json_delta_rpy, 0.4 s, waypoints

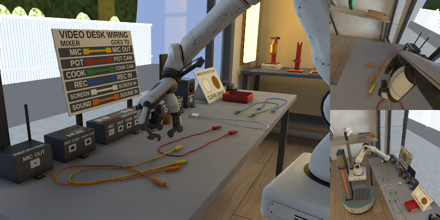R 494 167 74, -35 9 -93, 27 96 -1, 10, tips 25 44 154, 25 90 156, 9 62 105, -14 57 94, -31 56 84. Base. Camera -47 769 372, 65 -72 -25, -74 -67 0

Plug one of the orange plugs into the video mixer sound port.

{"arm": {"position": {"x": -19.5, "y": 98.8, "z": -26.2}, "rotation": {"roll": 1.0, "pitch": 1.1, "yaw": 10.5}, "thumb": {"thumb_x": 0.1, "thumb_y": 0.1, "thumb_z": 0.0}, "index": {"index_x": 0.0, "index_y": -0.9, "index_z": 0.1}, "middle": {"middle_x": -0.1, "middle_y": 0.2, "middle_z": 0.3}, "ring": {"ring_x": 0.1, "ring_y": 0.1, "ring_z": 0.3}, "little": {"little_x": 0.3, "little_y": 0.0, "little_z": 0.2}}, "base": {"forward": -0.1, "left": 0.1, "turn_left": 0.0}}
